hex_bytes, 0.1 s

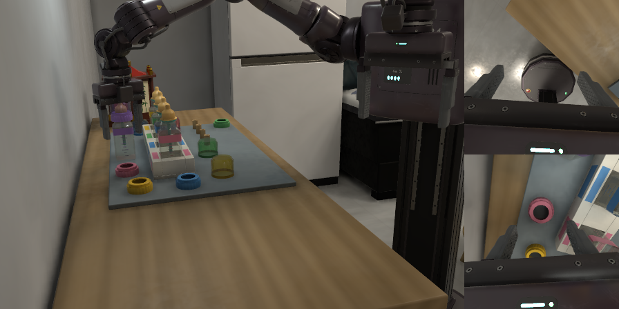R -274 262 1054, 0 100 0, 79 0 61, 73. L 254 154 669, 0 100 0, -77 0 63, 110. Base. Camera 384, -1 30 95, 100 3 0

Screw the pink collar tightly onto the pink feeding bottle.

8017FF8AA80080080056D800800800800800800000800800800
